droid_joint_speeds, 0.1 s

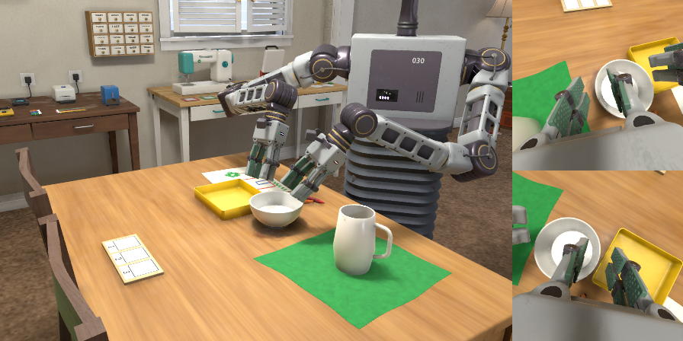R joints -13 65 9 138 -134 89 69, 460 -382 133, 44 -15 -88, -50 -86 -11, 42. L joints 46 -6 -53 85 -139 74 18, 557 -265 138, 23 -61 -75, -73 -62 28, 42. Torso joints 264. Camera 1625 -110 571, -91 -22 -34, -24 97 1

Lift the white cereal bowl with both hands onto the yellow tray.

[-0.08, -0.03, -0.11, -0.07, -0.15, -0.15, -0.01, 0.63, -0.09, 0.00, -0.09, -0.09, -0.05, -0.16, -0.03, 0.62, 0.000]
